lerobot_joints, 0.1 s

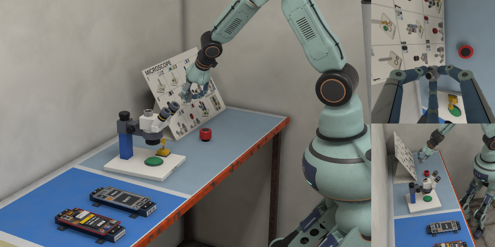R joints 32 16 115 -36 16 -105, 414 -335 952, 27 -44 -86, -23 84 -50, 25, tips 0 -20 145, 17 10 146, -18 10 146. Torso joints 236. Base. Camera 616 1813 1683, -8 -93 -37, -100 9 -1
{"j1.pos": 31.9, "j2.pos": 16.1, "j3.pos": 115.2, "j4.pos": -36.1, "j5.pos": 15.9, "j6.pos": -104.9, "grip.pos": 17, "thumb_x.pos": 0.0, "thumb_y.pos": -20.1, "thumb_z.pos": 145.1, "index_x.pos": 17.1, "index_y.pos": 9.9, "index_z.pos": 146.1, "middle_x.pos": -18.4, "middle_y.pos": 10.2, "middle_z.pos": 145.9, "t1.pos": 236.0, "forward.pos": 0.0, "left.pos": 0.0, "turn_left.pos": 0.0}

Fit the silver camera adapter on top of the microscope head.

{"j1.pos": 26.8, "j2.pos": 14.3, "j3.pos": 114.0, "j4.pos": -34.9, "j5.pos": 17.5, "j6.pos": -108.7, "grip.pos": 7, "thumb_x.pos": 0.0, "thumb_y.pos": -7.9, "thumb_z.pos": 139.3, "index_x.pos": -3.7, "index_y.pos": 0.4, "index_z.pos": 135.0, "middle_x.pos": 2.5, "middle_y.pos": 0.8, "middle_z.pos": 134.9, "t1.pos": 236.0, "forward.pos": 0.0, "left.pos": 0.0, "turn_left.pos": 0.0}
